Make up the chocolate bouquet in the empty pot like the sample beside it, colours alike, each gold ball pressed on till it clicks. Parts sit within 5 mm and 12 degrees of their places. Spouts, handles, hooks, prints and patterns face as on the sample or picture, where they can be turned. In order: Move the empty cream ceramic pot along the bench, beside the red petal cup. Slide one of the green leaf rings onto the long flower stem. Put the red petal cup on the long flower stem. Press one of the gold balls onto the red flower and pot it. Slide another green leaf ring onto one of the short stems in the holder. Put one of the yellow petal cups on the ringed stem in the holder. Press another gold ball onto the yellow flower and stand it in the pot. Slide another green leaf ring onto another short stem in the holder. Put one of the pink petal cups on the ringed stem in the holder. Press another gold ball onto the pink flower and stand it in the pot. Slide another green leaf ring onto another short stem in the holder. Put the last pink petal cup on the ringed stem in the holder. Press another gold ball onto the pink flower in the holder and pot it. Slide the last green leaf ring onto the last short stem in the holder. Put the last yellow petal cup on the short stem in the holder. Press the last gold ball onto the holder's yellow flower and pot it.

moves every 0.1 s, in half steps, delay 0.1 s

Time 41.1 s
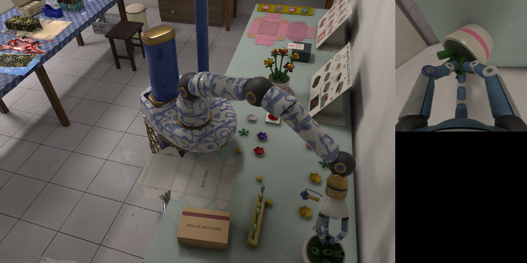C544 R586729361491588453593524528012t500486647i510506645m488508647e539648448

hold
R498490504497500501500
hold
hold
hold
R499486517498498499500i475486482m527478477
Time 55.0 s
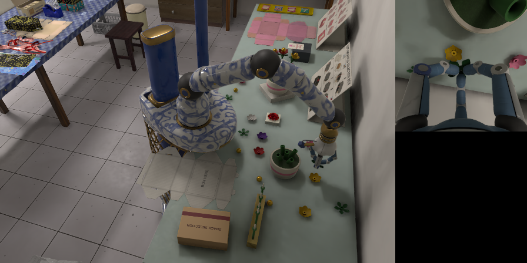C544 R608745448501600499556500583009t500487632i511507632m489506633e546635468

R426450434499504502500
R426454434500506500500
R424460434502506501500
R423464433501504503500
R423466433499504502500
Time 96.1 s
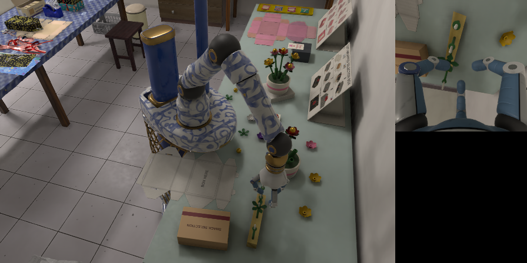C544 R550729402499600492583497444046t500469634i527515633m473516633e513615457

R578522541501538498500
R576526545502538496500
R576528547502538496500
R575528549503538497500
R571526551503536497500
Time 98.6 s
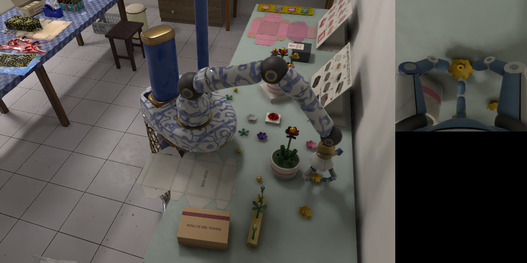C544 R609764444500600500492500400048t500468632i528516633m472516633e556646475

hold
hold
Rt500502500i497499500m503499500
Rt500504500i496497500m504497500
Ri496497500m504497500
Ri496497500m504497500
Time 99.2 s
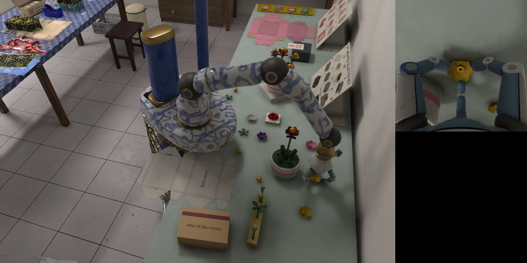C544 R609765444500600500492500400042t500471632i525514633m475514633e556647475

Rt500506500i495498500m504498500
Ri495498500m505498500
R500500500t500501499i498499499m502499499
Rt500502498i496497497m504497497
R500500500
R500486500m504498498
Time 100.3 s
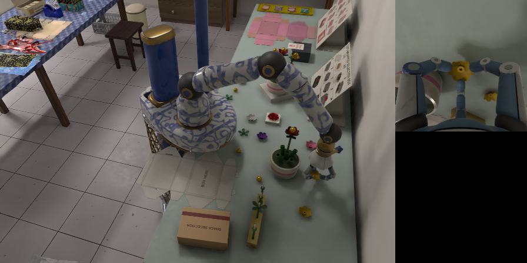C544 R605755441501600499493500400036t500473633i522512632m477512633e552640474

R435444434499494502500
R433448435500494500500
R428452435502494501500
R425456436501494503500
R422460439499494502500
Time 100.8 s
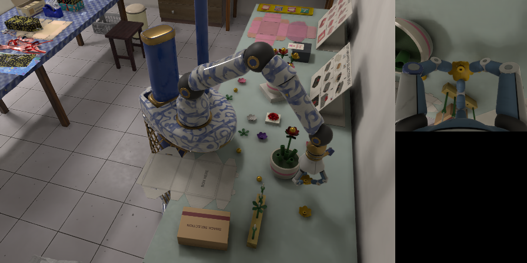C544 R587741424501600500498500400036t500473633i522512632m477513633e539627466

R419462442500494500500
R415460445500494500500
R414462447499494502500
R413464450499492502500
R409468453502492501500
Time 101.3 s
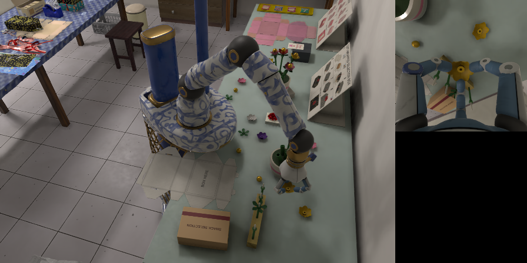C544 R565730409501600499504499400036t500473633i522512632m477513633e525619461

R408476455502494501500
R413484459499496502500
R434490471499496502500
R457496483
R480500491
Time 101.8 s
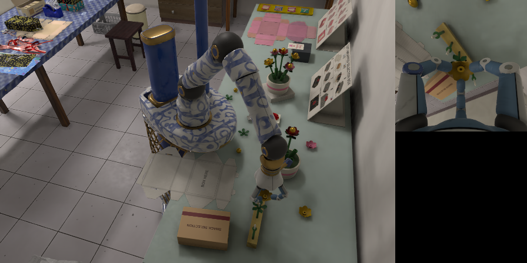C544 R542725399500600500510500400036t500473633i522512632m477513633e513614458

hold
hold
hold
hold
R500514500504502502500i498498499
R498526499507506503500
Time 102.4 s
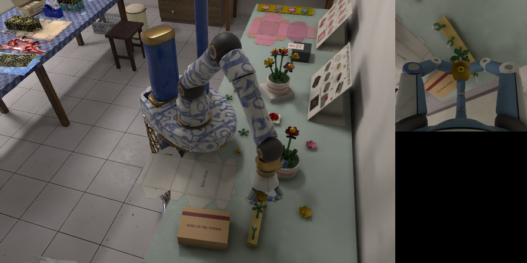C544 R540725397500600500510500400036t500473633i522512632m478513633e512614458

R498528499506508505500
R499522502
R499518502502502501500
R500520500
R500522500
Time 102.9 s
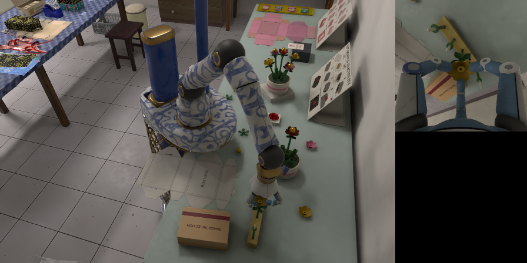C544 R539731398497600504506504400036t500473633i522512632m478512633e515618454

R502522501t500502499i498499499m503499499
R502516501t500501500i499500500m501500500
Rt500499500i501500500m499500500
Rt500498500i501501500m498501500
Rt500497500i502501500
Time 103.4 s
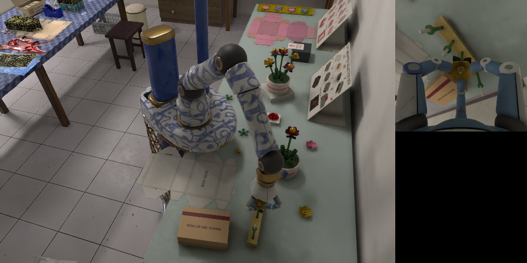C544 R540736398497600504505505400036t500473633i522513633m478513633e516620452

Rt500495500i505503500m495503500
Rt500497500
Ri503502500m497502500
R500496500m499501500
R499482502500498500500
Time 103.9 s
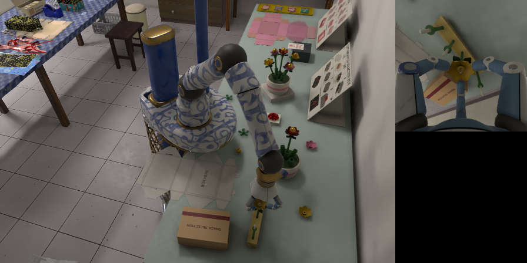C544 R540735398497600504505505400047t500468633i527515633m473515633e516620452

R500468504500496500500t500502500i497499500m503499500
R503466517500484500500t500504500i495498500m505498500
R505472528500472500500i496497500m504497500
R507482538501464498500t500503500i496497500m504497500
R508490541501462498500i499499500m501499500
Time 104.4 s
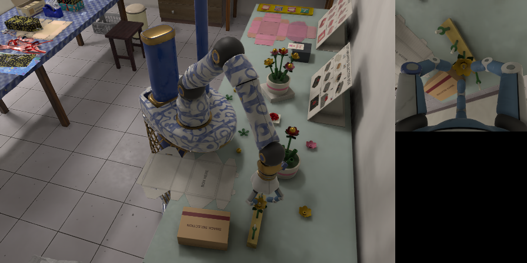C544 R540729401497600504517504402039t500472633i524514633m476514633e514616456

R507492538500462500500t500504499i496498498m503498498
R507492538500462500500t500502500i498499500m502499500
R506494540501462498500t500500499i499499500m501499500
R508494541501462498500t500501499i497498499m504498499
R508496541501462498500t500500501i499500500m501500500
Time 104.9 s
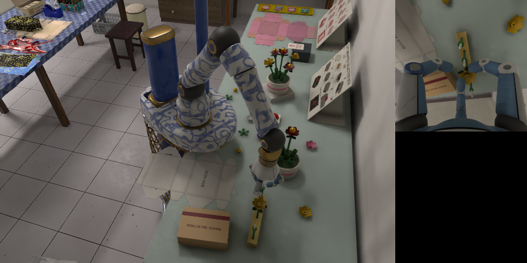C544 R543727412497600503550504414032t500475632i520511632m479512632e511611462

R509498539501462498500t500502500i497499499m503499499
R507500538501462498500t500501501i501501501m499501501
R506500540500462500500t500501500
R506504540500462500500
R506508540501462498500
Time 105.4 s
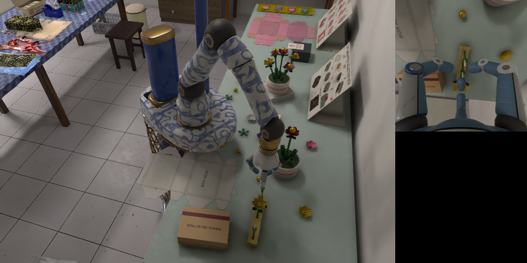C544 R545726422498600502578503437030t500476632i519511632m481511632e509607467

R509516539501462498500
R508524541499462497500
R508534541499464497500
R506542540501462498500
R507552538500462500500
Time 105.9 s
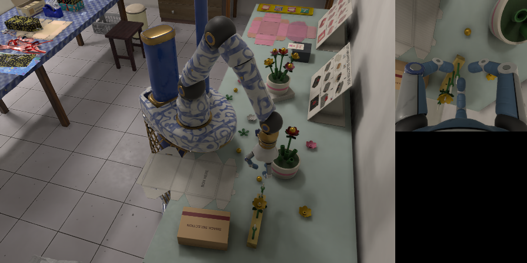C544 R547732433499600500595501468030t500476632i520511633m480512633e509607468

R509560539500462500500
R506568540501462498500
R507572538499464497500
R504560530499472497500
R504540521501480498500
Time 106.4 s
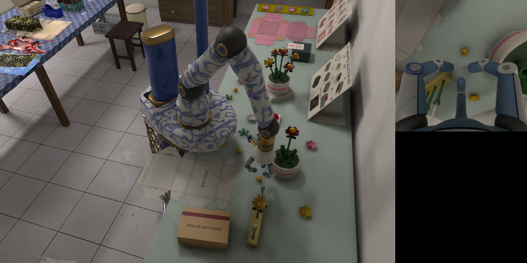C544 R550749443499600500600501503030t500476632i520511633m480512633e519613463

R501518512
R500506504500498500500
R500500500
hold
hold
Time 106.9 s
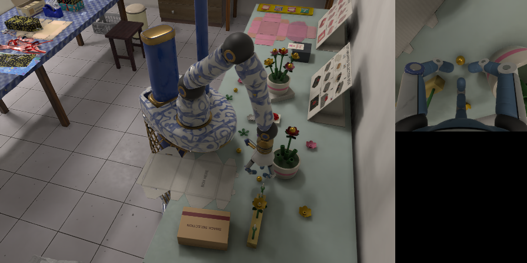C544 R550754446500600500599500512030t500476632i520511633m480512633e522617462

hold
R501512498
R499526497
R498534499
R498536499
R500532500
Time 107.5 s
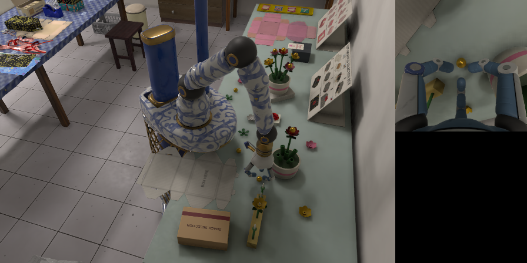C544 R550758446500600500599500511030t500476632i520511633m480512633e525620460

R500524500
R500514500
hold
hold
Rt500503500i498499500m502498500
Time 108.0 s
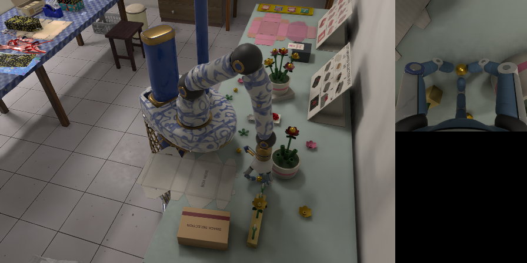C544 R550764446500600500599500512030t500476632i520511633m480512633e529624458

Rt500505500i496497500m504497500
Rt500505500m504497500
Rt500504500i496497500m504498500
Rt500503500i496498500m505498500
Rt500503500i495498500m505498500
Rt500504500i495498500m504497500
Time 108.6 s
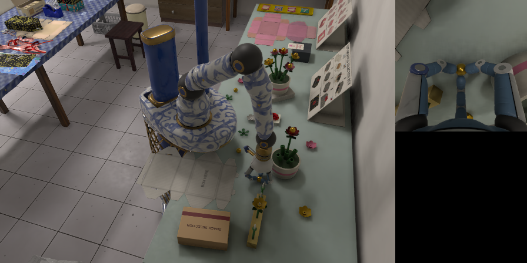C544 R550764446500600500599500512018t500483632i515508633m486508633e529624458

Rt500502498i496498497m504498497
R500498500i495497496m505497496
R500486500
R499468497t500503498
R497448488500498500500t500504498i494498496m505497496
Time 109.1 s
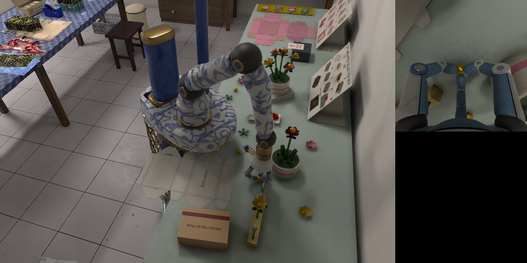C544 R550763446500600500599500512016t500483632i514507633m487507633e528623458

R494432473500494500500
R492420459500488500500t500505497i493497495m507496495
R489416447500486500500
R487414440500484500500t500506496i492496494m508495494
R488414438500482500500i491495494m509495494
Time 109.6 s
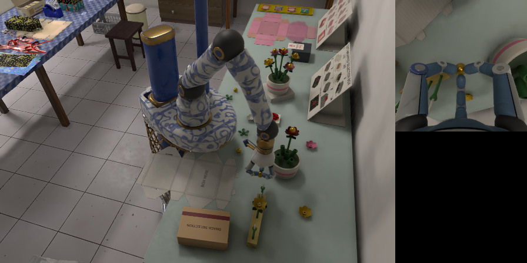C544 R548745438500600499598500519016t500483632i513507633m487507633e513612461

R488418433500482500500t500507496i490495493m510494493
R487428426499480502500
R485450415499476502500t500508495i489494492m511493492
R483472405500474500500
R482492402502474501500t500509494i488493491m512493491
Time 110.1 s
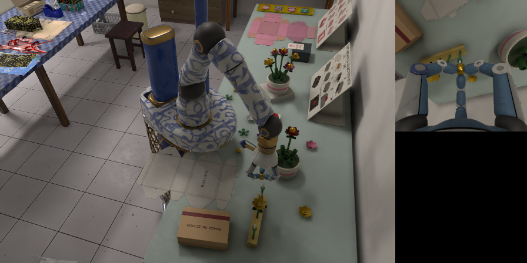C544 R544725419500600499593500537016t500483632i513507633m487507633e500608461

R482506409500476500500t500510494i487493490m513492490
R487510431498482499500
R491508457498488499500t500511493i486492489m514492489
R496504479t500511492i485492488m515491488
hold
